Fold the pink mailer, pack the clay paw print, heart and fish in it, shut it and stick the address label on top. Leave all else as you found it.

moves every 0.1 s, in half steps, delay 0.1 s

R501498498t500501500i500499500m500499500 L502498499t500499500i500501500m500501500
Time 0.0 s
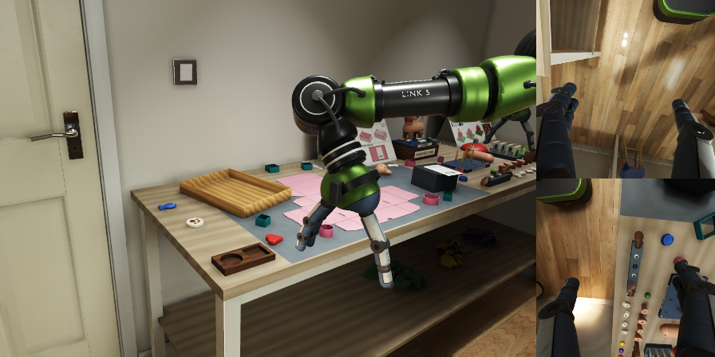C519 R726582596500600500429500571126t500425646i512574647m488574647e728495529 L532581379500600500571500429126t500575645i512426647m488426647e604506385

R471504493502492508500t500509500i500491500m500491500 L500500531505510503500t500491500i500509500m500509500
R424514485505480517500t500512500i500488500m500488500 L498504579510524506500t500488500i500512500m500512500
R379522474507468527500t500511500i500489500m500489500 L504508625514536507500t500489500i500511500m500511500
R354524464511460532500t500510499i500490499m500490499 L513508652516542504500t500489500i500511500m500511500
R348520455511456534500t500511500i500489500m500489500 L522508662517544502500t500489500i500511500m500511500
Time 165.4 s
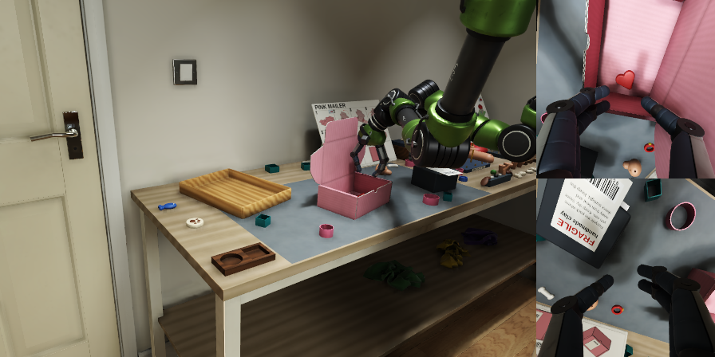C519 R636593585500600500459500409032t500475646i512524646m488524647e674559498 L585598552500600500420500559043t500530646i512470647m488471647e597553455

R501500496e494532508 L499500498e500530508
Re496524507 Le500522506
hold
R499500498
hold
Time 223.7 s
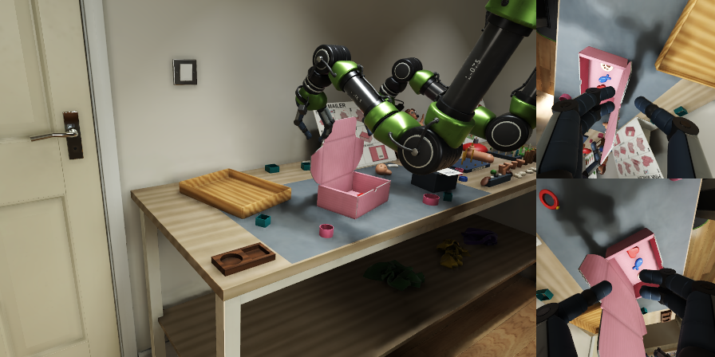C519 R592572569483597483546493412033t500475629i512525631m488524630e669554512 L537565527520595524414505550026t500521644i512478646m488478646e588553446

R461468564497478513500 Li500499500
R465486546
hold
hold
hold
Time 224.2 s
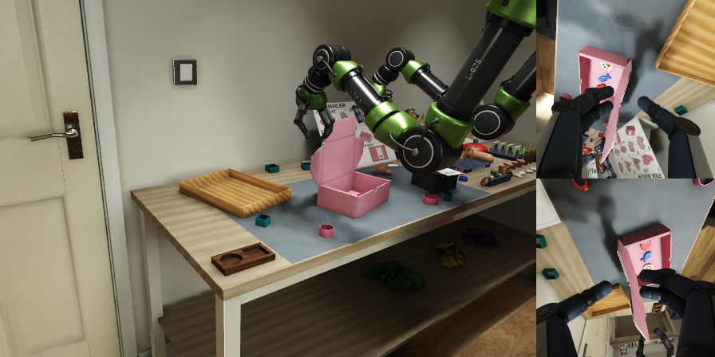C519 R586565580478595478558495419033t500475629i512525631m488524630e663549523 L537565527520595524414505551033t500525645i512476647m488476647e588553446

R501498498501500502500
hold
hold
hold
Rt500494506i500505506m500506506
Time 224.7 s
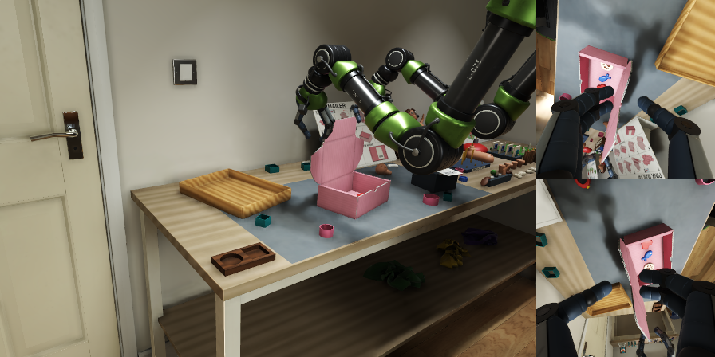C519 R586565581477595479558496419033t500475629i512525631m488524630e663549523 L537564527520595524414505550033t500525645i512476647m488476647e589553446

Rt500478515i500521515m500521515
Rt500461516i500538516m500538516
Rt500461510i500542509m500542509
Rt500474503m500529502
R502498499
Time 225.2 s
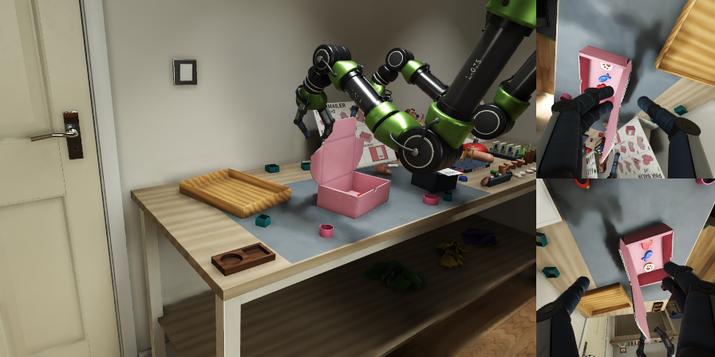C519 R586565581477595479558496419113t500435647i512566648m488565647e663549523 L537564527520595524414505550033t500525645i512476647m488476647e588553446

Rt500493499m500505499
Ri500502500m500502500
R501502498t500502499i500495500m500495500 L502502499
R495516495500498500500t500512500i500488500m500487500 L503518503
R489534490500496500500i500488500 L506538507501502502500
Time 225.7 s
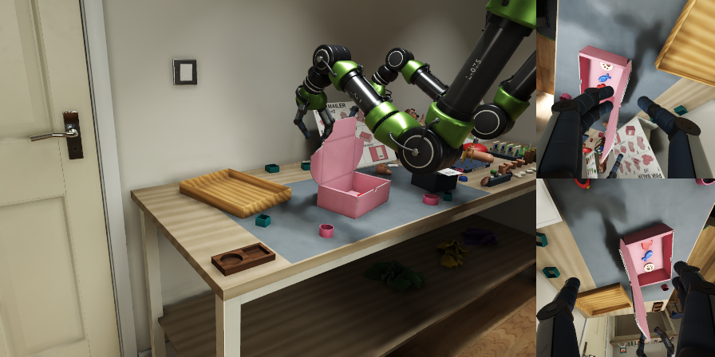C519 R586565581477595479558496419126t500428646i512571647m488571647e663549523 L537565527520595524414505550033t500525645i512476647m488476647e588553446

R484550488t500511500i500489500m500489500 L509552510
R485556483t500511500i500489500m500488500 L511556512
R487558483t500511500i500489500m500488500 L514558513
R490554484t500511500i500489500m500488500 L514554513
R493540489t500511500i500489500m500488500 L512540507
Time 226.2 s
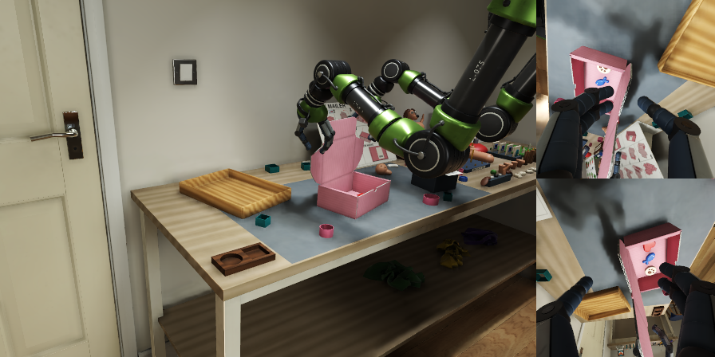C519 R583575578478595478560495420088t500446646i512552647m488551647e664550520 L538575530519595524414504551033t500525645i512476647m488476647e591554444

R498522492t500511500i500488500m500488500 L507522502
Rt500511500i500488500m500488500
Rt500511500i500488500m500488500
Rt500512500i500488500m500488500
Rt500512500i500488500m500489500
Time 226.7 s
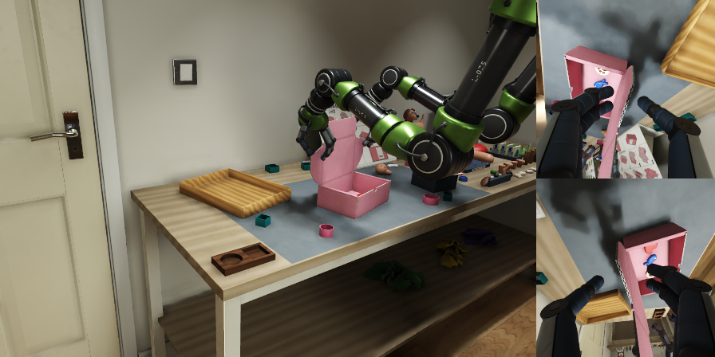C519 R582579577478595478560496420055t500462646i512536647m488534647e665551519 L539579530519595524414504551033t500525645i512476647m488476647e593555443

Rt500507500i500495500m500495500
Rt500506500i500494500m500495500 Lt500498500i500502500m500502500
Rt500506500i500494500m500495500 Lt500495500i500505500m500505500
Rt500506500m500495500 Li500505500m500505500
Rt500506500i500494500m500495500 Lt500495500i500505500m500505500
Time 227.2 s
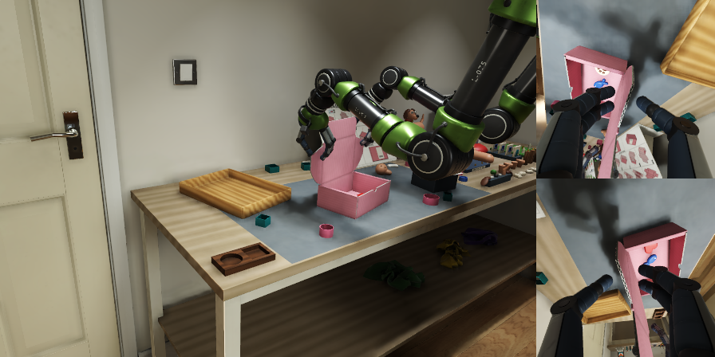C519 R582579577478595478560496420032t500474646i512524647m488524647e665551519 L539579530519595524414504551027t500523645i512478647m488478647e593555443

Rt500506500i500494500m500495500 Lt500495500i500505500m500505500
Rt500506500i500494500m500495500 Lt500495500i500505500m500505500
Rt500506500i500494500m500495500 Lt500495500i500505500m500505500
Rt500506500i500494500m500495500 Lt500495500i500505500m500506500
Rt500506500i500494500m500495500 Lt500495500i500505500m500506500
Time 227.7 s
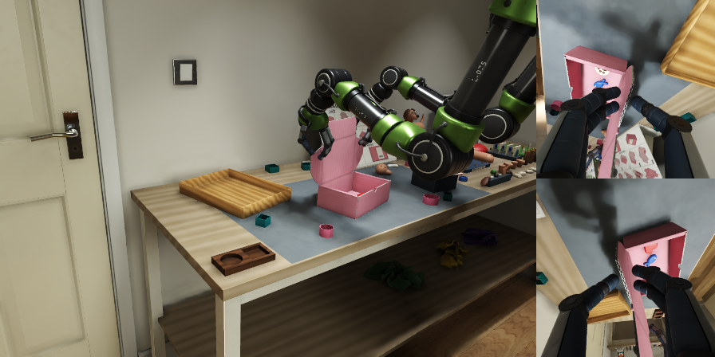C519 R582579577478595478560496420016t500483646i512516647m488517647e665551519 L539579530519595524414504551013t500515645i512485647m488485647e593555443

Rt500506500i500494500m500495500 Lt500495500i500505500m500506500
Rt500506500i500494500m500495500 Lt500495500i500505500m500506500
Rt500506500i500494500m500495500 Lt500495500i500505500m500506500
Rt500506500i500494500m500495500 Lt500500499i500506500m500501499
Rt500503499i500498499m500498499 Lt500494497i500504498m500507497
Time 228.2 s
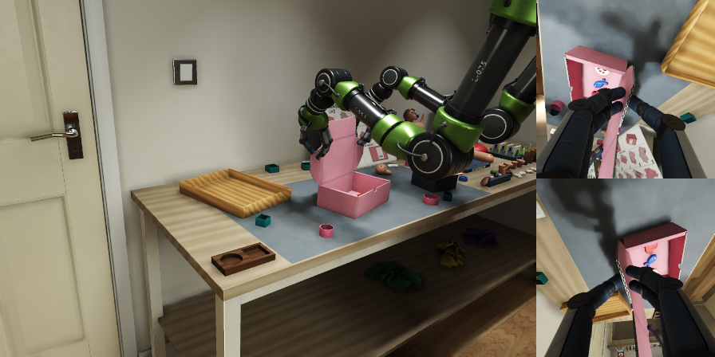C519 R582579577478595478560496420001t500491646i512508647m488511647e665551519 L539579530519595524414504551002t500510646i512492647m488490648e593555443

Rt500511494i500492496m500491496 Lt500485492i500510494m500514493
Rt500519488i500486492m500485492 Lt500477487i500515491m500520490
Rt500524485i500482490m500481490 Li500515492m500520490
Rt500522487
hold
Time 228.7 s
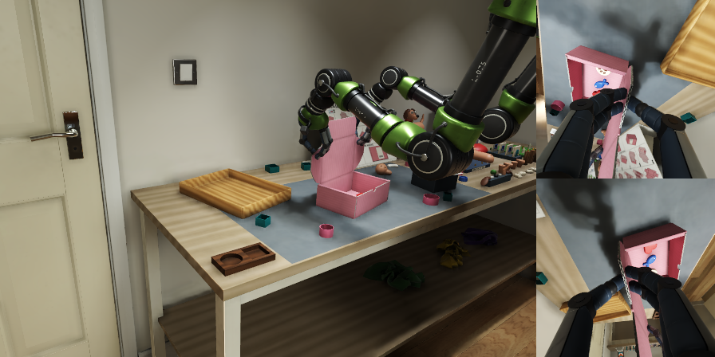C519 R582579577478595478560495420000t500494645i512506646m488510646e665551519 L539579530519595524414504551000t500508644i512495645m488492647e593555443

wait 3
L501498498
hold
hold
R511498487501516502500 L513498488502484501500
R521498476501532504500 L526500481505468503500
R528500466500560506500 L537500476506440500500
R527500460496582507500 L543500476509418496500
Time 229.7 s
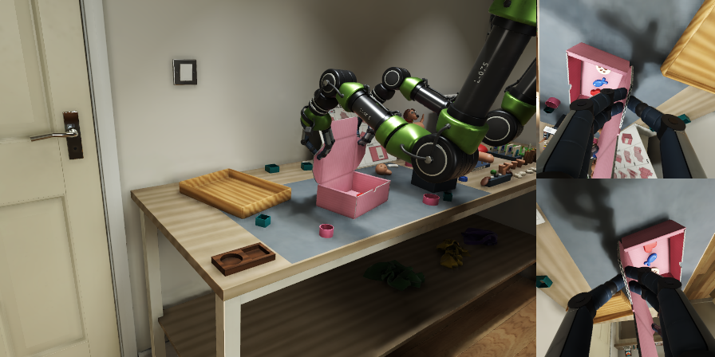C519 R584579576475595481551496414000t500494645i512506646m488510646e667552516 L541579529516595527410503543000t500508644i512495645m488492647e595556441

R522502457490598511500 L545502482512402491500
R516504457486604516500 L544504488517396487500
R509506456485606521500 L542506495521394486500
R503506458483604523500 L541508500526396487500
R500506461484598525500 L538506502527402487500
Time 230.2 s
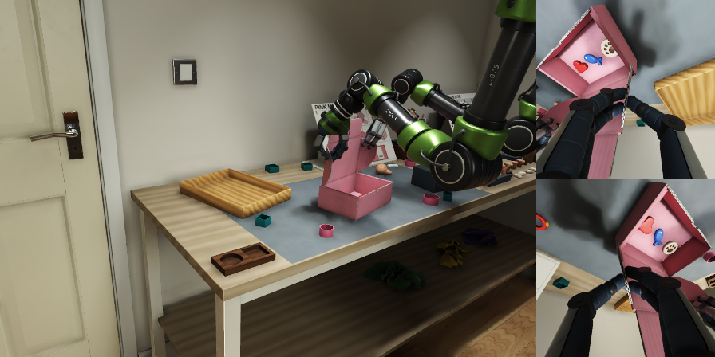C519 R588580568458591496489491401000t500494645i512506646m488509646e674556506 L549580526500591542403509479000t500508644i512494645m488494646e602558434

R499508463484588527500 L536508503528412489500
R503510464492572531500 L535510499532428496500
R509516464503556536500 L537516492535444507500
R523526461519536542500 L541526481539464523500t500480489i500518491
R533536458531520548500 L544536472545482536500
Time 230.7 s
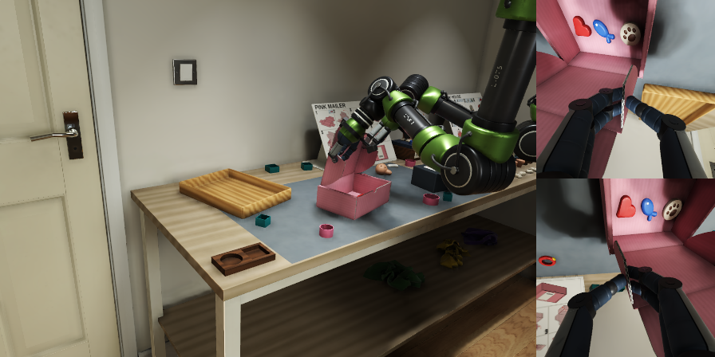C519 R588582562444581518443478421000t500494644i512507646m488509646e680558500 L555582526476581554427522436000t500507643i512493646m488494646e606559430

R537546459540508551500 L543546466547494546500
R537554461545500552500 L541552467548500549500
R533558467546496550500 L537556469546504550500
R529560470546494548500 L532558473544506550500
R526564473545494546500t500520489i500481491m500481491 L527560476542506551500
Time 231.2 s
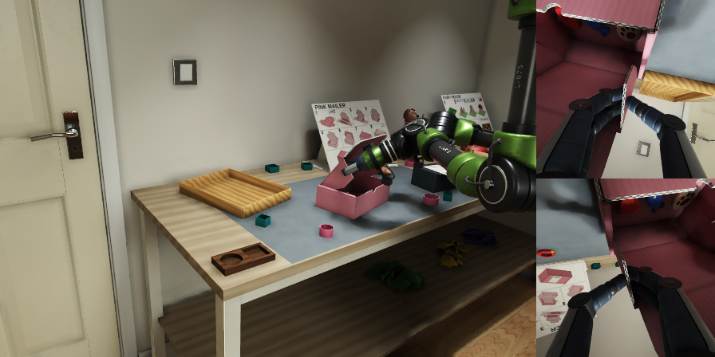C519 R595590556423550540445482418000t500494644i512507646m488510646e705558487 L562590520452550572424518438000t500507643i512493646m488494646e611558407

R521564476543492545500 L524560481537506548500
R513548480531492531500 L517544487528506534500t500481490
R507530486517494518500
hold
R500506494
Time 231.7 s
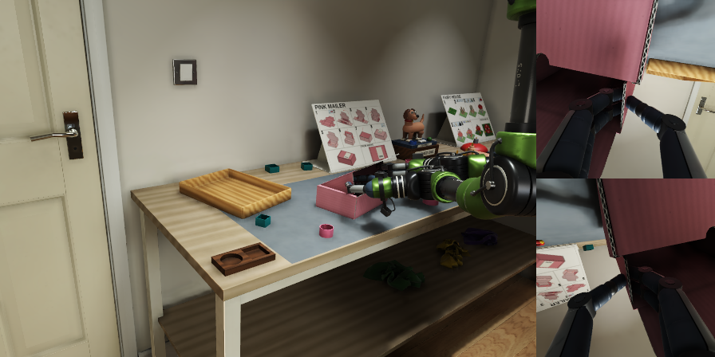C519 R598598553414522546451490413000t500494644i512507646m488509646e714556485 L565599517446522581418510443000t500507644i512493646m488494646e609557400

hold
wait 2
L499496498t500485493i500514493m500514493
L499496496t500495498i500505498m500505498
L504494491t500501500i500499500m500499500
L511492487t500502500i500498500m500498500
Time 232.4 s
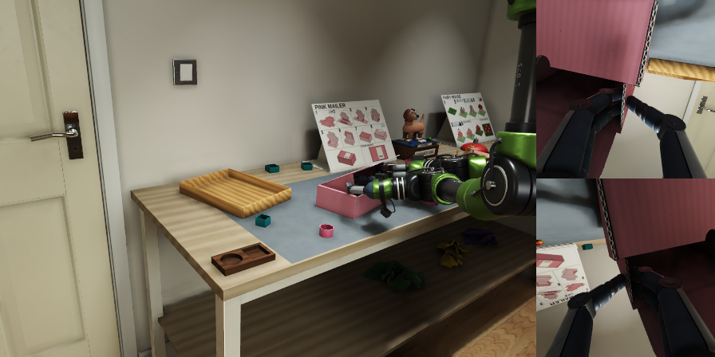C519 R598598553414521546452490413000t500494644i512507647m488509646e714556485 L565599517446521582418510444000t500508644i512493646m488493646e609557400

L518490483t500503500i500497500m500497500
L525490477t500503500i500496500m500496500
Rt500519490i500480490 L544484462t500506500i500493500m500493500
L561480447t500506500
L554482453
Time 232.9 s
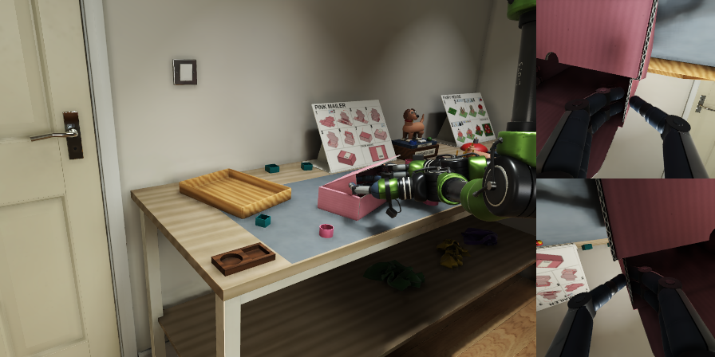C519 R598598553413521545452490413000t500494644i512507646m488509646e714556485 L569598513446521582418510443008t500514645i512489646m488489647e608556396

Lt500501501
Lm500499500
hold
hold
hold
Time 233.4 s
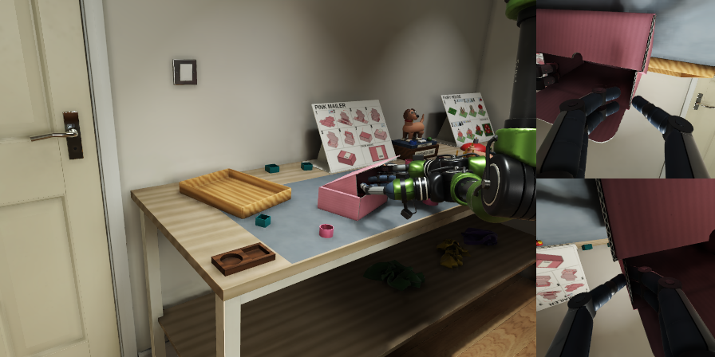C519 R598599553413521545452490413000t500494644i512507646m488509646e714556485 L576595507446521582418510443016t500517646i512485646m488485647e604555391

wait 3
L502500499
hold
hold
L485500475t500504500i500495501m500495500
Ri500480489m500481490 L466496449t500512500i500487501m500487500
L439488425t500520500i500479500m500479500
L419478420498502499500t500525500i500474500m500474500
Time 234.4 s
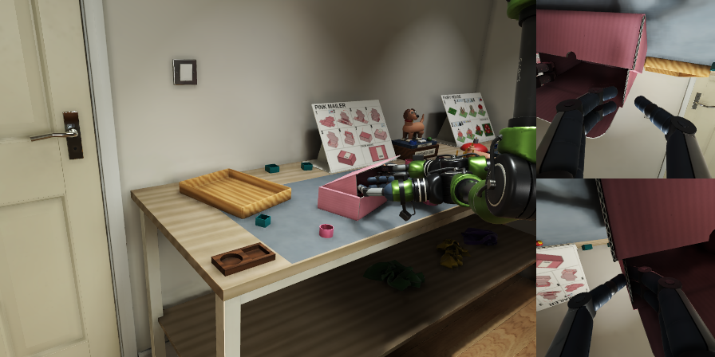C519 R598599553413521545452490413000t500494644i512507646m488509646e714556485 L573595503446521582418510443030t500524646i512477647m488477647e604554388

L419468451484506486500t500526500i500473500m500473500
L427460490468514471500
L438454523461522461500
L443450536460530459500i500496499
L446450539462536458500
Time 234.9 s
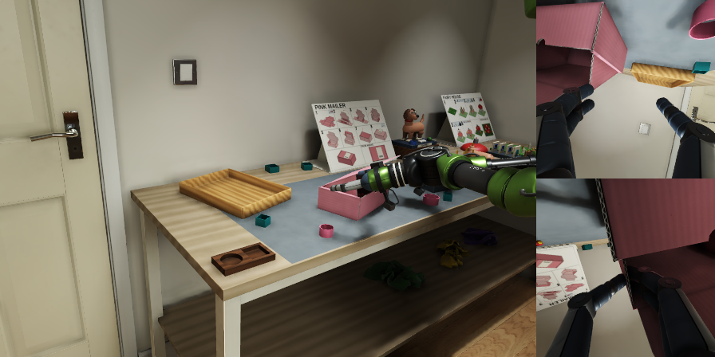C519 R598599553413521546452490413000t500494644i512507646m488509646e714556485 L558590497457542580416514448088t500553646i512448647m488448647e619549379

L446450539464544458500
L445454541466552455500
L458462552471560454500
L479478570476564455500t500501500
L500494585480566456500
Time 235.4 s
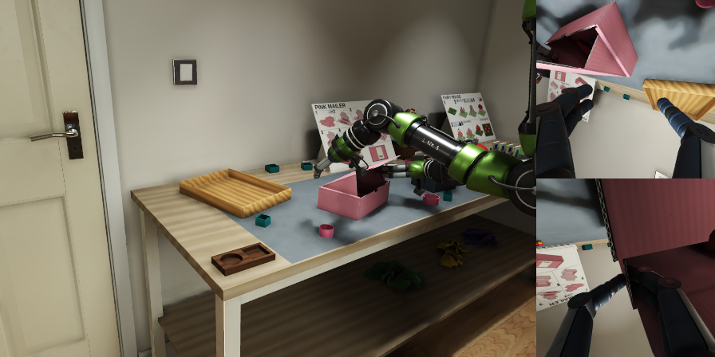C519 R598599553413521546452490413000t500494644i512507646m488509646e714556485 L548582506498568574410531469089t500553646i512447646m488447647e623557404

L510502594484568457500
L515508597488570456500
L516510599493572456500
L516510599499574455500
L516510599503576456500
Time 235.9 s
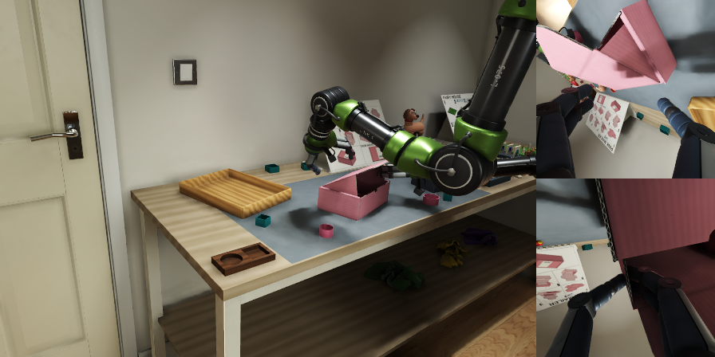C519 R598599553413521546452490413000t500494644i512507646m488509646e714556485 L551584524551566555418557507090t500554646i512447646m488447647e599558430

L526518599505564464500
L548532595504540476500
Rt500518491m500480490 L555536577503518489500
L543528547
L524514521
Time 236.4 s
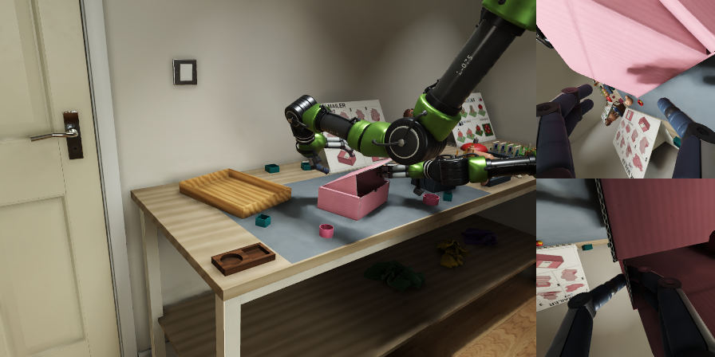C519 R598599553413521546452490413000t500494644i512507646m488509646e714556485 L559589543578552534438571533090t500554646i512447646m488447647e582549451

hold
hold
hold
hold
L502512493501498502500
L503524489501494502500
